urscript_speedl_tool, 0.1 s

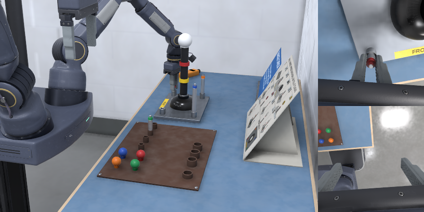R -175 253 988, 0 100 0, -24 0 -97, 110. L 72 666 1892, 0 100 0, -53 0 -85, 16. Base. Camera 1482, 0 37 93, 100 -1 0

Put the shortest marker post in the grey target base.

speedl(in_tool([0.000, 0.000, 0.000, 0.00, 0.00, 0.00]), a=5) # right
rq_move(0) # right
speedl(in_tool([0.001, 0.000, -0.015, 0.00, 0.00, 0.00]), a=5) # left
rq_move(167) # left
set_base([0.000, 0.000, 0.00])
